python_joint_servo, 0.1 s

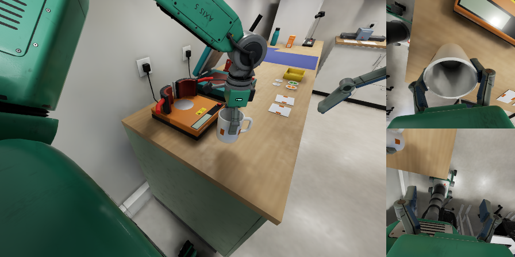R joints 162 4 41 100 -16 -69 45, 399 -71 286, 0 0 -100, 0 -100 0, 116. L joints 139 18 37 105 135 56 -3, 477 173 124, 0 0 -100, 80 59 0, 82. Torso joints 287. Camera 111 51 419, 60 45 -66, 60 -80 0
right.servo_j([2.822, 0.068, 0.712, 1.749, -0.277, -1.201, 0.777])
right.gripper.move(0.116)
left.servo_j([2.433, 0.312, 0.654, 1.839, 2.364, 0.985, -0.057])
left.gripper.move(0.082)
torso.move(0.287)

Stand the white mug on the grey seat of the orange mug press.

right.servo_j([2.821, 0.067, 0.713, 1.745, -0.277, -1.204, 0.777])
left.servo_j([2.451, 0.412, 0.664, 1.798, 2.338, 1.090, -0.275])
left.gripper.move(0.073)
